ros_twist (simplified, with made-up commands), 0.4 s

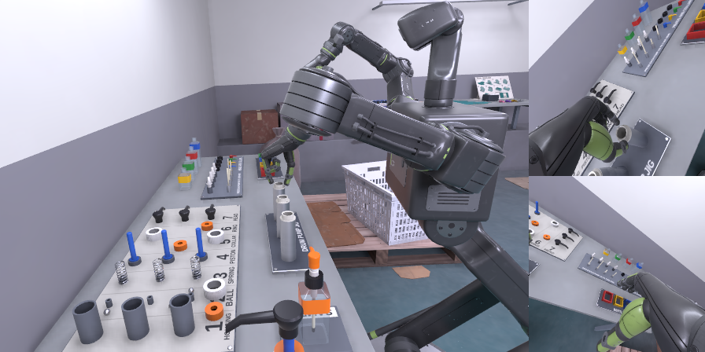R 328 -345 334, 0 0 -100, 100 0 0, 96, tips 15 -12 123, 21 106 124, 4 106 125, -13 107 122, -28 104 102. L 413 -5 124, 0 0 -100, -97 26 0, 19, tips 14 -23 125, 15 -69 126, 7 -45 64, -10 -42 58, -22 -41 52. Base. Camera 313 822 413, 16 -94 -31, -99 -15 -4

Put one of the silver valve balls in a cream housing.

right_twist: {linear: {x: -0.001, y: 0.000, z: 0.000}, angular: {x: 0.00, y: 0.00, z: 0.00}}
right_gripper: {position: 0.096}
right_thumb: {thumb_x: 0.000, thumb_y: 0.000, thumb_z: 0.000}
right_index: {index_x: 0.000, index_y: 0.000, index_z: 0.000}
right_middle: {middle_x: 0.000, middle_y: 0.000, middle_z: 0.000}
right_ring: {ring_x: 0.000, ring_y: 0.000, ring_z: 0.000}
right_little: {little_x: 0.000, little_y: 0.000, little_z: 0.000}
left_twist: {linear: {x: 0.001, y: 0.001, z: 0.050}, angular: {x: 0.00, y: 0.00, z: 0.00}}
left_gripper: {position: 0.023}
left_thumb: {thumb_x: 0.000, thumb_y: -0.004, thumb_z: 0.000}
left_index: {index_x: 0.000, index_y: 0.000, index_z: 0.000}
left_middle: {middle_x: 0.000, middle_y: 0.004, middle_z: 0.018}
left_ring: {ring_x: 0.000, ring_y: 0.004, ring_z: 0.013}
left_little: {little_x: 0.002, little_y: 0.006, little_z: 0.009}
cmd_vel: {linear: {x: 0.000, y: 0.000}, angular: {z: 0.000}}
